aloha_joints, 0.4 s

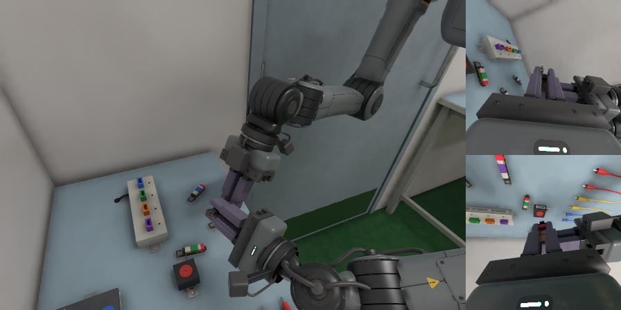R joints 19 -7 -14 91 0 -82 -4, 613 -77 164, 47 16 -87, -32 95 0, 13. L joints 53 14 -90 46 14 41 -56, 645 -66 174, 32 -95 0, -47 -16 87, 14. Torso joints 528. Base. Camera 767 232 547, -36 -71 -61, -90 44 2
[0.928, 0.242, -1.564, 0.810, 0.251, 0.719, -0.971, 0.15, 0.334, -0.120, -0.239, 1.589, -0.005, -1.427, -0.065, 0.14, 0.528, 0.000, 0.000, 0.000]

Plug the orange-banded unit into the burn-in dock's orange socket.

[0.929, 0.241, -1.563, 0.806, 0.249, 0.725, -0.970, 0.10, 0.334, -0.120, -0.240, 1.589, -0.005, -1.427, -0.064, 0.30, 0.528, 0.000, 0.000, 0.000]
